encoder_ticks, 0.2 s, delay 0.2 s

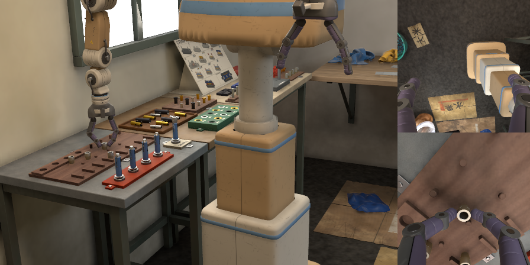R joints -2 74 -90 71 2 2 -49, 13 -594 23, 0 0 -100, -76 65 0, 18, tips 0 -18 146, 0 17 147. L joints 117 48 -102 133 -84 19 -96, 294 284 415, 0 0 -100, 0 -100 0, 126, tips 0 75 146, 0 -74 147. Torso joints 732. Base. Camera 1383 713 641, -79 -53 -30, -54 84 -3
2030,2886,1022,2857,2069,2075,1485,18,0,-18,146,0,17,147,3377,2589,891,3559,1094,2262,961,126,0,75,146,0,-74,147,732,0,0,2048

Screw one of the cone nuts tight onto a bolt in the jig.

2030,2885,1022,2856,2069,2075,1485,1,0,-9,143,0,3,141,3377,2589,891,3559,1094,2262,961,126,0,75,146,0,-74,147,732,0,0,2048
